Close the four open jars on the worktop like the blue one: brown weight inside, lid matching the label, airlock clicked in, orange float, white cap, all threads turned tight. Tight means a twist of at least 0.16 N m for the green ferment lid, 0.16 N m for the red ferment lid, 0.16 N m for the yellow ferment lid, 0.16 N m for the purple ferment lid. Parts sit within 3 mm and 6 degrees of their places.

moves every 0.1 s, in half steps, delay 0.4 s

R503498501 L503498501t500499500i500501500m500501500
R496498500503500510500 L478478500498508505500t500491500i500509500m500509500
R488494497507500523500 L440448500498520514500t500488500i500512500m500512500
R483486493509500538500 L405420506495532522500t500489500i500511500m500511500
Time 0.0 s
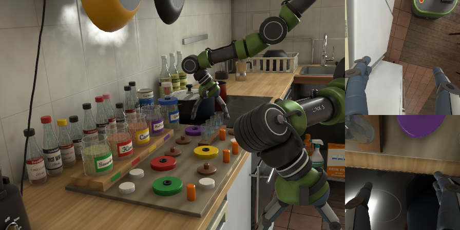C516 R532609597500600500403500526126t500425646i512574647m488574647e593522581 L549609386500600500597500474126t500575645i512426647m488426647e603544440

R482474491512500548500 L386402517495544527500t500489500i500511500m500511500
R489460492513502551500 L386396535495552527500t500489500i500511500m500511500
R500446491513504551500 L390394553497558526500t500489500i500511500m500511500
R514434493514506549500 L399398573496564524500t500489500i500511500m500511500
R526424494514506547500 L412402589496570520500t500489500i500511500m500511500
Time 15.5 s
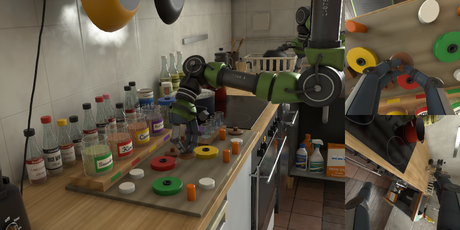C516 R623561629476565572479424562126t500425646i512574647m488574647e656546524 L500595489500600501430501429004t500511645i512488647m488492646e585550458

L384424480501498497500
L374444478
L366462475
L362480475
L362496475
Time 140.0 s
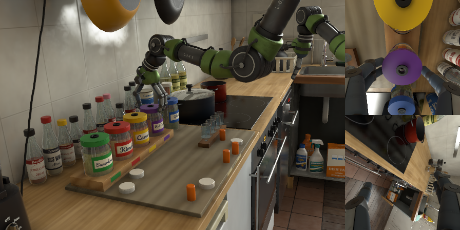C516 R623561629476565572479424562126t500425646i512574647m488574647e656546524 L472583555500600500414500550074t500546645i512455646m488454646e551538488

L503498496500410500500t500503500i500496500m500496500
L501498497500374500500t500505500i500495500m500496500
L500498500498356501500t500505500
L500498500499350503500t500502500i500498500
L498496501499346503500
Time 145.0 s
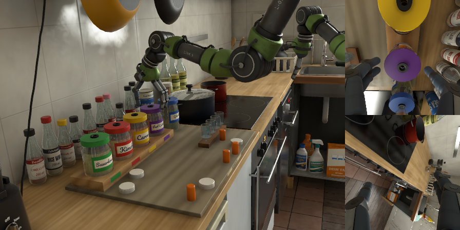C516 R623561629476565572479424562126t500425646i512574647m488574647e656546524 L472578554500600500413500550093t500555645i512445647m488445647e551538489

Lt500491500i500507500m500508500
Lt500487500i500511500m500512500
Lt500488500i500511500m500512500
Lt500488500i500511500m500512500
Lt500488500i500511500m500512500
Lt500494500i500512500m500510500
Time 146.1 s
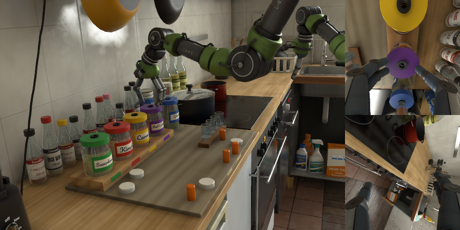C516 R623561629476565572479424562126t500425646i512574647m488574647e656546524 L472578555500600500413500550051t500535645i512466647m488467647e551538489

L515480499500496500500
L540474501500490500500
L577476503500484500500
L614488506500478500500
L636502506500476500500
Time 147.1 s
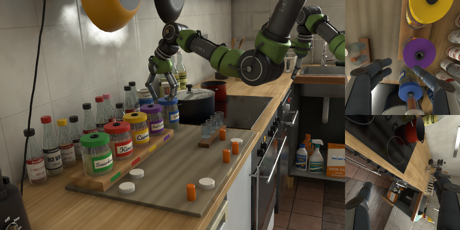C516 R623561629476565572479424562126t500425646i512574647m488574647e656546524 L489575556500600500408500539044t500531645i512469647m488470647e562543485

L638548505501476497500
L620546505502478499500
L592540502500482500500
L560530500500486500500
L531518501
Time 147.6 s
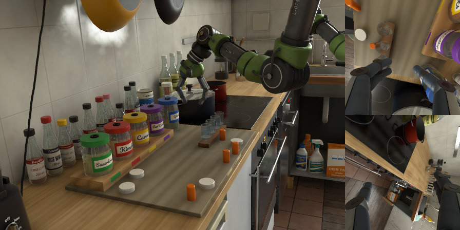C516 R623561629476565572479424562126t500425646i512574647m488574647e656546524 L517581558500600500403500524044t500531645i512469647m488470647e575547478

hold
hold
hold
hold
hold
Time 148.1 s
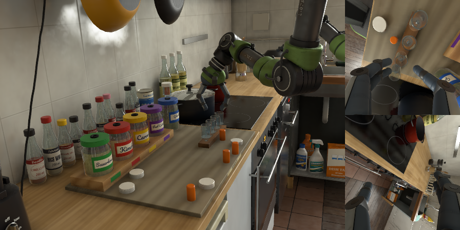C516 R623562629476565572479424562126t500425646i512574647m488574647e656546524 L532588559500600500401500513044t500531645i512469647m488470647e578548476

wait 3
L501510497
L501522497
L500544496
L498560496
L498562496
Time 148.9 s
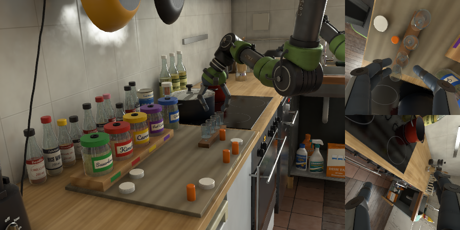C516 R623561629476565572479424562126t500425646i512574647m488574647e656546524 L532589559500600500401500513044t500531645i512469647m488470647e578548476

L499550498500500500500
L501532497
hold
hold
L502500499500500500500
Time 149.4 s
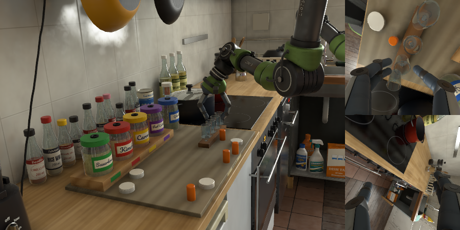C516 R623561629476565572479424562126t500425646i512574647m488574647e656546524 L532599558500600500401500513044t500531645i512469647m488470647e579548475

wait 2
Lt500496500i500505500m500504500
Lt500495500m500505500
Lt500495500i500505500m500505500
Lt500495500i500505500m500505500
Lt500495500i500505500m500505500
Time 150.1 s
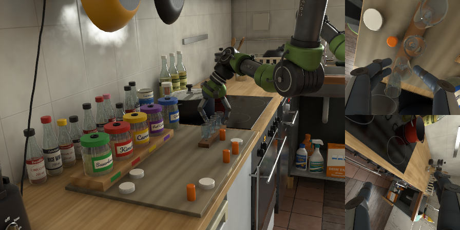C516 R623561629476565572479424562126t500425646i512574647m488574647e656546524 L532601558500600500401500513043t500531645i512470647m488470647e579548475

Lt500495500i500505500m500505500
Lt500501500i500506500m500500499
Lt500492497i500506498m500506498
Lt500482493i500512495m500513496
Lt500481493i500512495m500513496
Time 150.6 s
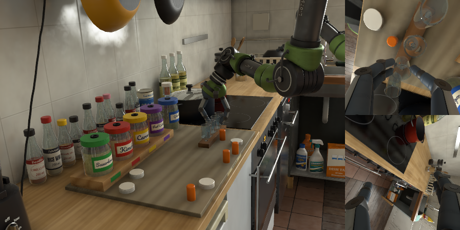C516 R623561629476565572479424562126t500425646i512574647m488574647e656546524 L532601558500600500401500513030t500524646i512477647m488477647e579548475

Lt500484495
hold
L501496497
L501482497t500484494i500513496m500513496
L501460497
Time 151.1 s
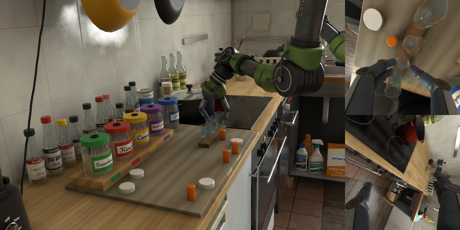C516 R623561629476565572479424562126t500425646i512574647m488574647e656546524 L532601558500600500401500513027t500522645i512478646m488478646e579548475

L501422497t500483494i500514496m500514496
L498388496i500514495
L490364489t500483494i500515495m500515496
L476356478499498498500t500481493i500516494m500516495
L454368460499496498500t500479492i500518494m500518494
L432384442499492498500
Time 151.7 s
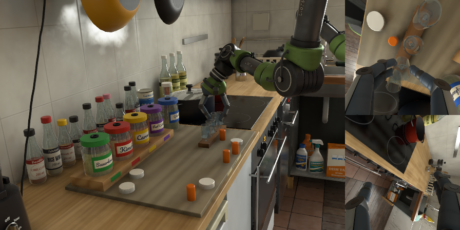C516 R623561629476565572479424562126t500425646i512574647m488574647e656546524 L532594558500600500401500513027t500522644i512478646m488478646e578548475

L412416422499490498500
L396444408500490500500
L386468401500490500500
L382480397498490501500
L380488398498488501500
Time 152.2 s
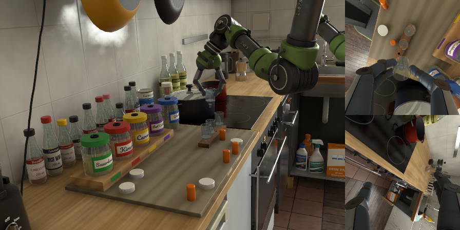C516 R623562629476565572479424562126t500425646i512574647m488574647e656546524 L525569553501600500401501511026t500522644i512479646m488478646e575547478

L380490398498488501500
L380492398500488500500
L380492398500488500500
L380492398500488500500
L379492396500488500500
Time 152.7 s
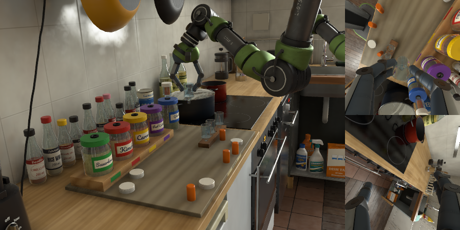C516 R623561629476565572479424562126t500425646i512574647m488574647e656546524 L502563534502600500400502504026t500522644i512479646m488478646e569547475

L380490398500488500500
L382492397500488500500
L382492397498488501500
L380492398498490501500
L380492398500490500500
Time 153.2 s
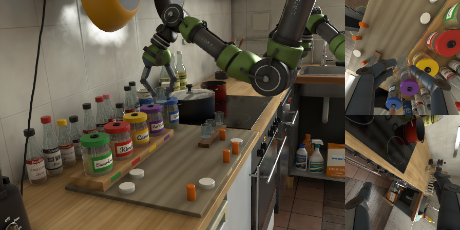C516 R623561629476565572479424562126t500425646i512574647m488574647e656546524 L479562515503600500400503496026t500522644i512479646m488478646e559545474

L380494398500488500500
L383498399500488500500
L390506404500488500500
L412516422
L438524445
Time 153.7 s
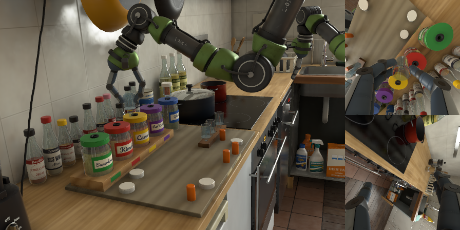C516 R623561629476565572479424562126t500425646i512574647m488574647e656546524 L455561495504600500401504488026t500522644i512479646m488478646e544539471

L467520469499496503500
hold
hold
hold
hold
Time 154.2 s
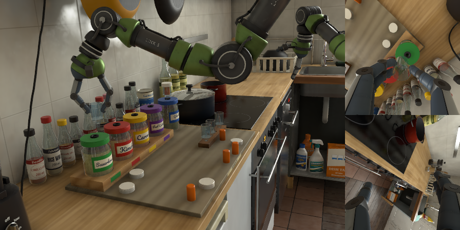C516 R623561629476565572479424562126t500425646i512574647m488574647e656546524 L436564479504600501402504482026t500522644i512479646m488478646e533533468

hold
hold
hold
hold
hold
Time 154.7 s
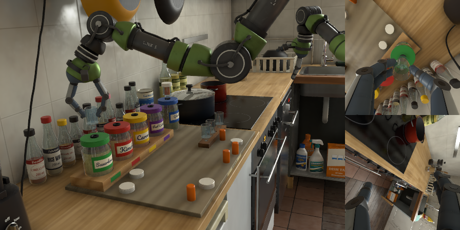C516 R623561629476565572479424562126t500425646i512574647m488574647e656546524 L436564478503600500402503481026t500522644i512479646m488478646e533533467

hold
L504496500
hold
hold
L503498501
hold
hold
L501508502501500497500
L501516502
L501526502
L501528502
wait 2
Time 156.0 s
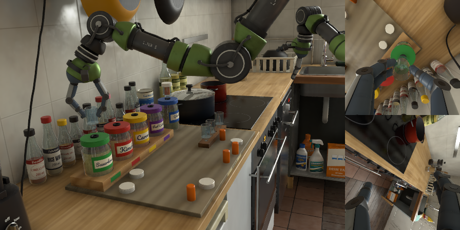C516 R623561629476565572479424562126t500425646i512574647m488574647e656546524 L436566479504600501402505481026t500522644i512479646m488478646e532533468

L503502501
hold
hold
hold
Lt500471486i500525489m500525489
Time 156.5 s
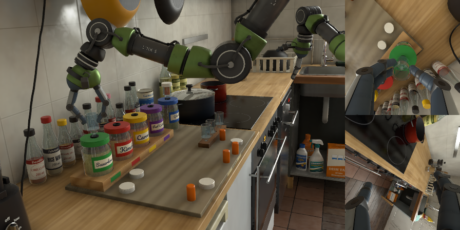C516 R623561629476565572479424562126t500425646i512574647m488574647e656546524 L435569479505600501402505481026t500522644i512479646m488478646e533534468

Lt500469485i500527488m500527488
hold
L504500498t500469485i500527488
L504508498
L504518500
L504524500
L504528500
L506534499
L506540499
Lt500468483i500526489m500526490
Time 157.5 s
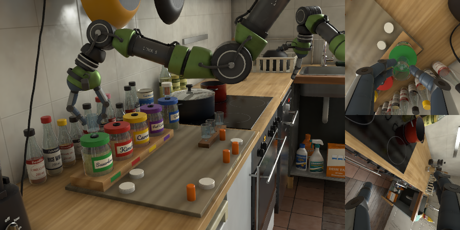C516 R623561629476565572479424562126t500425646i512574647m488574647e656546524 L435570479504600501402504481025t500521644i512479646m488478646e533534467

L505538497
hold
hold
L506510499
L504490498
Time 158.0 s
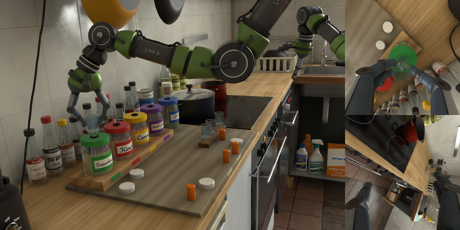C516 R624562629476565572479424562126t500425646i512574647m488574647e656546524 L435571479503600501402503481025t500521643i512479645m488478645e533534467

L502486499
L502486499
hold
hold
hold
hold
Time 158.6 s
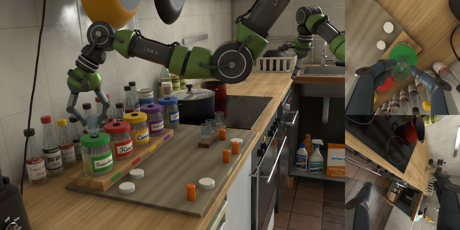C516 R623561629476565572479424562126t500425646i512574647m488574647e656546524 L435571479505600501402505481025t500521643i512478646m488478646e533534468

L503492501t500471486i500526489
L503498501t500485495i500513496m500513496
L503504501t500501500i500500501m500500501
Lt500501500i500498500m500498500
L504500500t500502500i500497500m500497500
